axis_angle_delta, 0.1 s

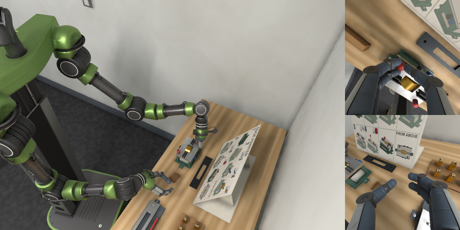R 600 -62 115, 78 24 -57, 29 -96 0, 24, tips 0 -21 146, 12 20 147, -12 20 147. L 694 238 86, -3 10 -99, 27 -96 -11, 4, tips 0 11 144, 12 -11 146, -12 -10 146. Base. Camera 744 -615 1229, -16 66 -74, 97 24 1

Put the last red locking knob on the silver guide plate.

right position: 0.0 0.0 0.0; rotation: -0.96 0.30 -0.01 0.1; gripper: 2.4; thumb: 0.0 0.0 0.0; index: 0.0 0.0 0.0; middle: 0.0 0.0 0.0
left position: 0.0 0.0 -0.1; rotation: -0.04 0.92 -0.40 0.1; gripper: 0.0; thumb: 0.0 -0.1 0.0; index: 0.0 0.1 0.0; middle: 0.0 0.1 0.0
